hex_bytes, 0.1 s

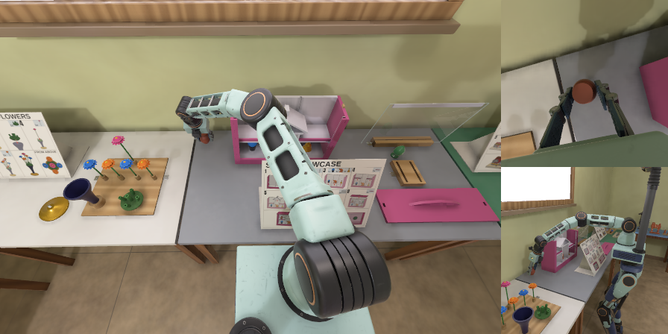R -226 745 673, 0 94 35, 100 -1 1, 49. Base. Camera 810, 0 83 56, 100 0 0

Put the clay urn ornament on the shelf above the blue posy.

8057FF7D9800800800B63800800800
